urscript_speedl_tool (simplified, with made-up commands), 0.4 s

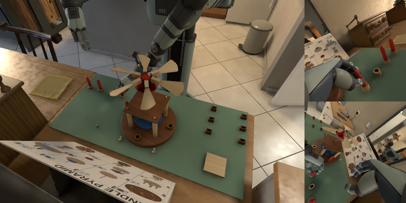R -246 347 590, -1 100 0, 24 0 -97, 29, tips 12 19 104, 20 60 105, 5 60 105, -9 33 55. L -153 586 589, -46 89 7, 58 24 78, 9, tips 13 -28 105, 20 -51 105, 6 -49 105, -8 -34 55. Base. Camera 646, -2 75 66, 100 2 0

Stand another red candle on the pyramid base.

right: speedl(in_tool([0.000, -0.003, 0.006, -0.01, -0.01, -0.02]), a=5)
right: rq_move(163)
right: set_thumb([0.000, 0.000, 0.000])
right: set_index([0.000, 0.000, 0.000])
right: set_middle([0.000, 0.000, 0.000])
right: set_ring([0.000, 0.000, 0.000])
left: speedl(in_tool([0.003, -0.001, -0.006, 0.00, 0.00, 0.00]), a=5)
left: rq_move(255)
left: set_thumb([0.004, -0.024, -0.008])
left: set_index([-0.001, 0.014, -0.004])
left: set_middle([-0.001, 0.014, -0.006])
left: set_ring([0.000, 0.000, -0.008])
set_base([0.000, 0.000, 0.000])
